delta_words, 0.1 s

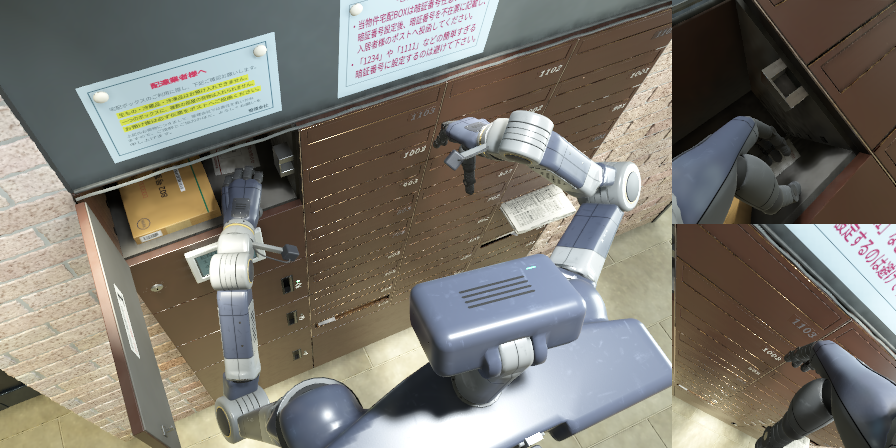R 240 909 651, 0 100 0, -40 0 92, 96, tips 15 -12 123, 21 106 124, 4 106 125, -13 107 122, -28 104 102. L -150 1033 666, 1 75 66, -2 66 -75, 35, tips 15 -22 124, 21 -72 125, 4 -72 125, -12 -72 122, -27 -74 110. Camera 2338, 1 87 50, 100 -2 0

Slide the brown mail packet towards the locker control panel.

R right 0 tipaway 0 L left 9 up 24 away 7 tipaway 1 ccw 1 open 36t500520500i500481500m500482500r500483500l500484500
